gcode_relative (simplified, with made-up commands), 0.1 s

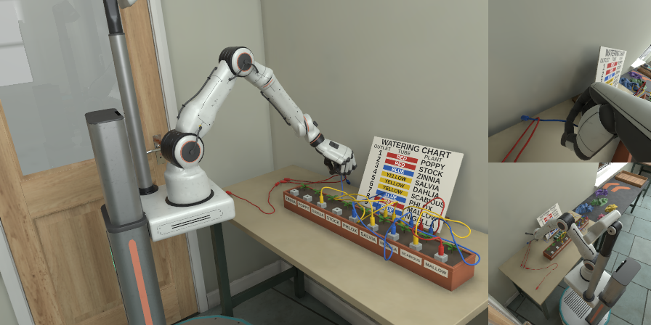R 745 46 889, 19 13 -97, 65 -76 3, 0, tips 26 56 154, 27 73 156, 9 64 89, -14 61 80, -31 60 72. Base. Camera -261 -1296 1558, 36 87 -33, 90 -41 -10

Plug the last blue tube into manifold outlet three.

G91 G1 X-8.3 Y0.8 Z11.9 A0.2 B0.1 C1.3 S0.4
M100 (thumb) 0.0 1.7 -0.9
M100 (index) 0.0 -1.4 -0.9
